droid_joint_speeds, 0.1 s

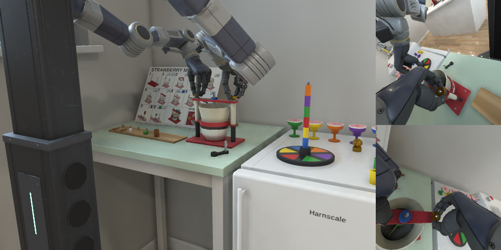R joints 24 49 -69 85 10 -91 72, 570 -129 1037, 0 1 -100, 89 -46 0, 19, tips 14 30 124, 23 64 126, 6 63 125, -10 42 56, -22 42 51. L joints -16 68 35 23 3 -103 -112, 573 27 1037, -1 -1 -100, 47 88 -1, 19, tips 16 -29 124, 23 -63 126, 6 -63 125, -10 -42 56, -22 -42 51. Torso joints 752. Base. Camera -563 -655 1218, 82 53 -23, 53 -85 -3

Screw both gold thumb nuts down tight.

[-0.02, -0.02, 0.04, -0.01, -0.04, -0.08, 0.15, 0.96, 0.000, 0.000, 0.000, 0.000, 0.000, 0.000, 0.000, 0.000, 0.000, 0.000, 0.000, 0.000, 0.000, 0.000, 0.000, 0.11, 0.18, -0.05, -0.41, -0.04, 0.06, -0.17, 0.96, 0.000, 0.000, 0.000, 0.000, 0.000, 0.000, 0.000, 0.000, 0.000, 0.000, 0.000, 0.000, 0.000, 0.000, 0.000, 0.000, 0.000, 0.000, 0.00]
